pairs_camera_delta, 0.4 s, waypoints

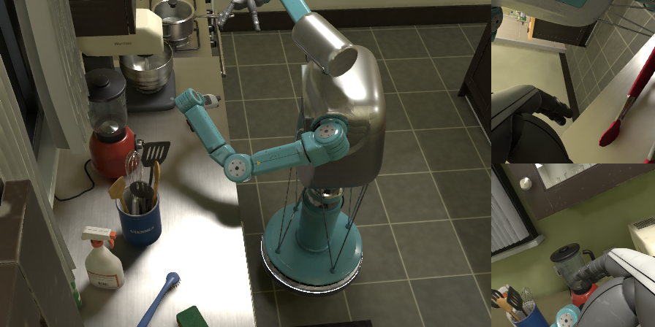R -20 -437 1884, -11 95 -28, -99 -11 3, 96, tips 15 -12 123, 21 106 124, 4 106 125. L -160 -198 2156, -34 16 93, -85 37 -38, 96, tips 15 11 123, 21 -105 124, 4 -105 126. Camera 1592, 4 -65 -76

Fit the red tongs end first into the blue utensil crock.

R: position x=+0 y=+0 z=+0 thumb thumb_x=+0 thumb_y=+0 thumb_z=+0 index index_x=+0 index_y=+0 index_z=+0 | L: position x=-18 y=+28 z=+64 thumb thumb_x=+0 thumb_y=-2 thumb_z=+1 index index_x=+0 index_y=+2 index_z=+1 middle middle_x=+0 middle_y=+2 middle_z=+0
